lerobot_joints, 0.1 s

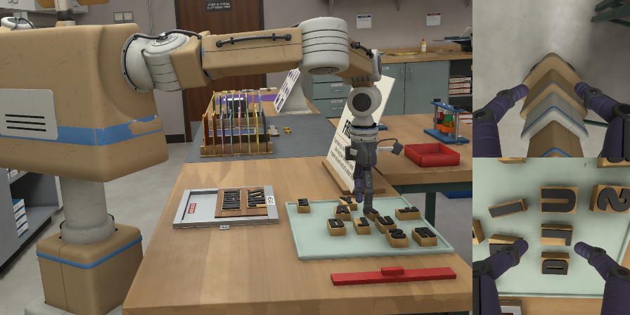R joints 114 78 -129 85 -74 7 -113, 305 -577 71, 0 1 -100, -87 -50 0, 56, tips 0 -36 146, 0 36 146. L joints 116 46 -122 132 -69 4 -53, 299 298 117, 0 1 -100, 71 -70 0, 56, tips 0 37 146, 0 -36 147. Torso joints 501. Base. Camera -759 -905 467, 82 51 -25, 52 -86 -6
{"right_j1.pos": 114.1, "right_j2.pos": 77.6, "right_j3.pos": -129.4, "right_j4.pos": 85.2, "right_j5.pos": -73.5, "right_j6.pos": 6.7, "right_j7.pos": -113.0, "right_grip.pos": 44, "right_thumb_x.pos": 0.0, "right_thumb_y.pos": -36.4, "right_thumb_z.pos": 146.3, "right_index_x.pos": 0.0, "right_index_y.pos": 36.1, "right_index_z.pos": 146.5, "left_j1.pos": 116.4, "left_j2.pos": 46.2, "left_j3.pos": -122.3, "left_j4.pos": 131.7, "left_j5.pos": -68.9, "left_j6.pos": 3.7, "left_j7.pos": -53.2, "left_grip.pos": 44, "left_thumb_x.pos": 0.0, "left_thumb_y.pos": 36.6, "left_thumb_z.pos": 145.8, "left_index_x.pos": 0.0, "left_index_y.pos": -35.8, "left_index_z.pos": 146.5, "t1.pos": 501.2, "forward.pos": 0.0, "left.pos": 0.0, "turn_left.pos": 0.0}

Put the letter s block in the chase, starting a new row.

{"right_j1.pos": 114.3, "right_j2.pos": 80.0, "right_j3.pos": -130.0, "right_j4.pos": 75.3, "right_j5.pos": -74.4, "right_j6.pos": 8.2, "right_j7.pos": -124.4, "right_grip.pos": 44, "right_thumb_x.pos": 0.0, "right_thumb_y.pos": -36.8, "right_thumb_z.pos": 146.0, "right_index_x.pos": 0.0, "right_index_y.pos": 36.1, "right_index_z.pos": 146.4, "left_j1.pos": 116.4, "left_j2.pos": 46.2, "left_j3.pos": -122.3, "left_j4.pos": 131.6, "left_j5.pos": -69.0, "left_j6.pos": 3.7, "left_j7.pos": -53.3, "left_grip.pos": 44, "left_thumb_x.pos": 0.0, "left_thumb_y.pos": 36.5, "left_thumb_z.pos": 146.2, "left_index_x.pos": 0.0, "left_index_y.pos": -36.2, "left_index_z.pos": 146.6, "t1.pos": 501.2, "forward.pos": -0.2, "left.pos": -0.1, "turn_left.pos": 0.0}
